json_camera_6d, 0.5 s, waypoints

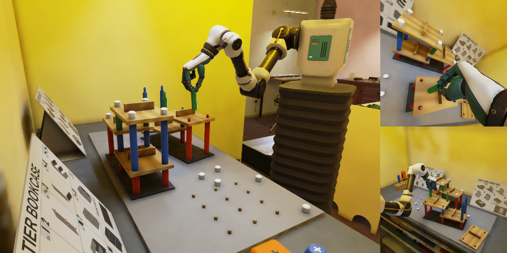R 14 -146 993, 0 96 29, -98 5 -18, 2, tips 14 37 124, 23 52 125, 6 55 125, -10 43 56, -22 42 50. Base. Camera 450, 1 -96 -30
{"arm": {"position": [0.014, -0.146, 0.993], "rotation": [0.187, 0.288, -0.939, -0.982, 0.053, -0.179], "gripper": 0.002, "thumb": [0.014, 0.037, 0.124], "index": [0.023, 0.052, 0.125], "middle": [0.006, 0.055, 0.125], "ring": [-0.010, 0.043, 0.056], "little": [-0.022, 0.042, 0.050]}, "base": [0.000, 0.000, 0.000]}

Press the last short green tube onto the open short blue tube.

{"arm": {"position": [-0.009, -0.177, 1.056], "rotation": [0.255, 0.286, -0.924, -0.967, 0.067, -0.247], "gripper": 0.000, "thumb": [0.016, 0.051, 0.119], "index": [0.021, 0.045, 0.122], "middle": [0.005, 0.048, 0.121], "ring": [-0.010, 0.043, 0.055], "little": [-0.021, 0.042, 0.051]}, "base": [0.000, 0.000, 0.000]}
